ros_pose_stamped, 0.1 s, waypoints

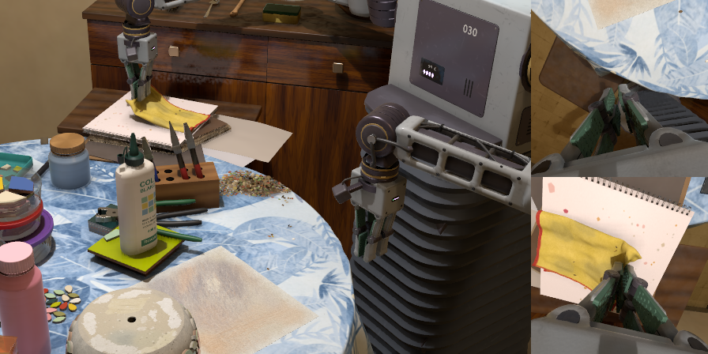R 486 -642 851, -2 1 -100, 59 -81 -2, 3. L 442 173 851, 0 1 -100, 10 -100 -1, 10. Camera 1283 1019 1659, -50 -71 -50, -82 56 3
right_pose: {position: {x: 0.4864, y: -0.6422, z: 0.8510}, orientation: {x: -0.951, y: -0.310, z: 0.006, w: 0.007}}
right_gripper: {position: 0.0030}
left_pose: {position: {x: 0.4418, y: 0.1726, z: 0.8511}, orientation: {x: -0.999, y: -0.049, z: -0.001, w: 0.006}}
left_gripper: {position: 0.0097}

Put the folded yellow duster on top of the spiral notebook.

right_pose: {position: {x: 0.4938, y: -0.6515, z: 0.8401}, orientation: {x: -0.952, y: -0.305, z: 0.004, w: -0.003}}
right_gripper: {position: 0.0000}
left_pose: {position: {x: 0.4417, y: 0.1727, z: 0.8511}, orientation: {x: -0.999, y: -0.052, z: -0.001, w: 0.004}}
left_gripper: {position: 0.0098}
